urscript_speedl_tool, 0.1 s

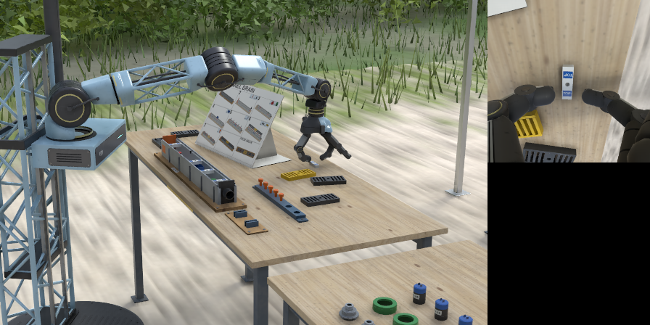R 271 899 2924, 1 100 1, 94 -1 33, 36, tips 0 -31 158, 30 125 157, 0 28 160, -30 123 158. Base. Camera 925, 0 30 96, 100 0 0

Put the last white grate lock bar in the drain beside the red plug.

speedl(in_tool([0.016, -0.004, 0.051, 0.00, 0.00, 0.00]), a=5)
rq_move(204)
set_thumb([0.000, 0.031, -0.005])
set_index([0.000, 0.000, 0.000])
set_middle([0.000, -0.026, -0.001])
set_ring([0.000, 0.000, 0.000])
set_base([0.000, 0.000, 0.00])
